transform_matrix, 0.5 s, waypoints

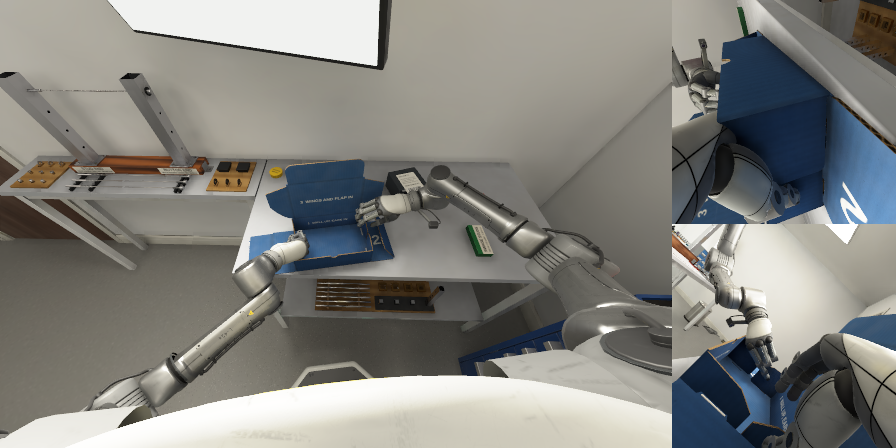R 584 -165 865, 11 59 -80, -14 81 58, 47, tips 13 19 134, 25 82 136, 6 83 136, -11 83 132. L 583 78 825, 90 5 -43, -5 100 0, 0, tips 17 -43 134, 18 -55 135, 7 -48 68, -11 -47 60. Base. Head -6 53. Camera 124 -10 1489, 60 -6 -80, -11 -99 0
right matrix: -0.985 -0.135 0.109 0.584 -0.045 0.806 0.590 -0.165 -0.168 0.576 -0.800 0.865; gripper: 0.047; thumb: 0.013 0.019 0.134; index: 0.025 0.082 0.136; middle: 0.006 0.083 0.136; ring: -0.011 0.083 0.132
left matrix: -0.434 -0.052 0.899 0.583 -0.021 0.999 0.048 0.078 -0.901 0.002 -0.435 0.825; gripper: 0.000; thumb: 0.017 -0.043 0.134; index: 0.018 -0.055 0.135; middle: 0.007 -0.048 0.068; ring: -0.011 -0.047 0.060
base: 0.000 0.000 0.000
head: -0.109 0.923

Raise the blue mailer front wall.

right matrix: -0.984 -0.109 0.140 0.585 -0.045 0.917 0.396 -0.147 -0.172 0.383 -0.908 0.857; gripper: 0.044; thumb: 0.014 0.019 0.134; index: 0.025 0.080 0.135; middle: 0.006 0.080 0.135; ring: -0.011 0.081 0.132
left matrix: -0.420 -0.054 0.906 0.583 -0.019 0.999 0.051 0.079 -0.907 0.005 -0.421 0.813; thumb: 0.022 -0.081 0.114; index: 0.026 -0.018 0.112; middle: 0.007 -0.047 0.068; ring: -0.011 -0.046 0.060
